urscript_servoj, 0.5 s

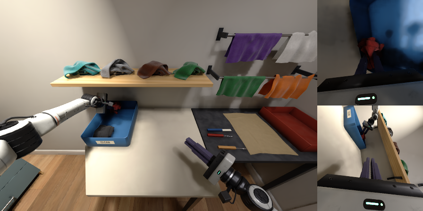R joints -25 27 -4 120 109 -23 25, 440 -139 144, 78 63 0, 24 -30 92, 7. L joints 73 29 -86 37 -106 30 -76, 794 356 82, 72 0 -69, -69 1 -72, 21. Torso joints 394. Base. Head 0 38. Camera 156 0 577, 79 0 -61, 0 -100 0
servoj([-0.4417, 0.4637, -0.0700, 2.1010, 1.9065, -0.3969, 0.4422]) # right
rq_move(242) # right
servoj([1.2744, 0.5112, -1.4998, 0.6390, -1.8444, 0.5263, -1.3306]) # left
rq_move(214) # left
set_torso([0.394])
set_base([0.000, 0.000, 0.0000])
set_head([-0.0020, 0.6590])

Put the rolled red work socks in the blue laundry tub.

rq_move(238) # right
servoj([1.2554, 0.5150, -1.5076, 0.6489, -1.8626, 0.5026, -1.3053]) # left
rq_move(220) # left
set_base([0.000, 0.000, -0.0001])
